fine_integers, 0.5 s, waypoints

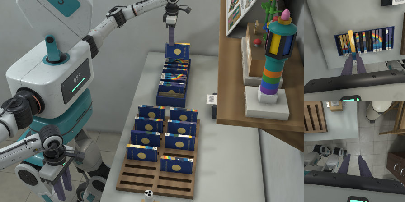R 269 -350 181, 0 0 -100, 0 -100 0, 32. L 302 686 224, 0 -1 -100, 21 -98 1, 14. Base. Camera 841 -971 1191, -29 73 -62, 93 36 -1
26950,-34954,18100,-31413,13,-9,3209,30236,68631,22352,31161,3304,52,1414,0,0,0

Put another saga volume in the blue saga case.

26951,-34971,18094,-31420,15,-3,3209,27384,78358,21661,31311,3311,82,14,-2,-5,0
